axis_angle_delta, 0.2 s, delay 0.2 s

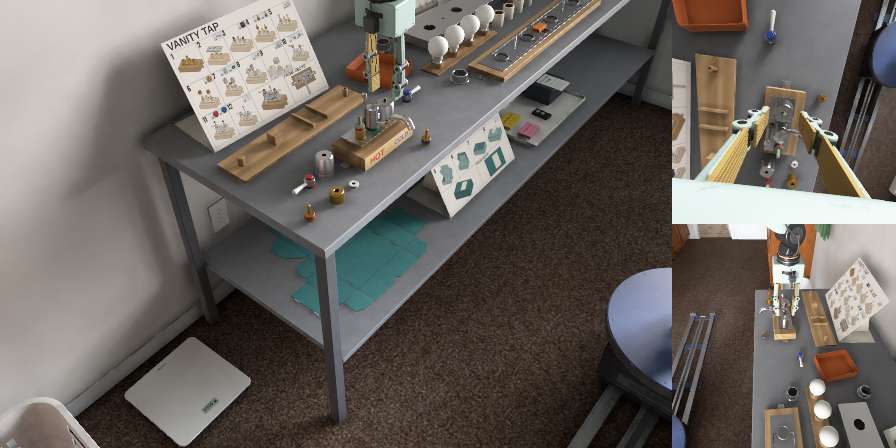R 846 389 956, 0 -1 -100, -100 0 0, 60. Base. Camera -37 1519 1842, 50 -52 -69, -75 -66 -5

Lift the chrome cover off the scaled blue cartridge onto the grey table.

position: 0.0 0.0 -4.1; rotation: 1.00 0.02 0.00 0.7
base: 0.0 0.0 0.0
